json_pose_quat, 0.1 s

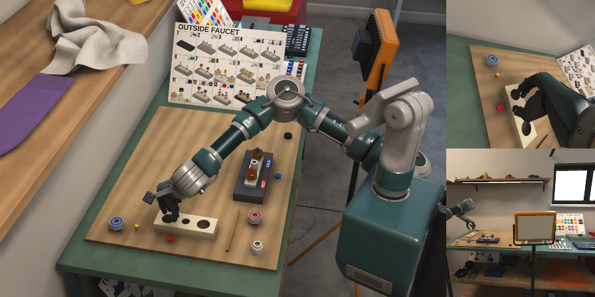R 586 86 97, -1 -3 -100, 89 -45 1, 25, tips 15 27 124, 23 67 125, 6 67 125, -10 40 66, -22 39 60. Base. Camera -121 940 1152, 42 -67 -60, -85 -53 0
{"arm": {"position": [0.586, 0.086, 0.097], "rotation": [0.010, 0.850, 0.526, -0.010], "gripper": 0.025, "thumb": [0.015, 0.027, 0.124], "index": [0.023, 0.067, 0.125], "middle": [0.006, 0.067, 0.125], "ring": [-0.010, 0.040, 0.066], "little": [-0.022, 0.039, 0.060]}, "base": [0.000, 0.000, 0.000]}

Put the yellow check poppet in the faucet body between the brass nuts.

{"arm": {"position": [0.629, 0.107, 0.096], "rotation": [0.005, 0.843, 0.537, -0.006], "middle": [0.006, 0.066, 0.125], "little": [-0.021, 0.039, 0.060]}}
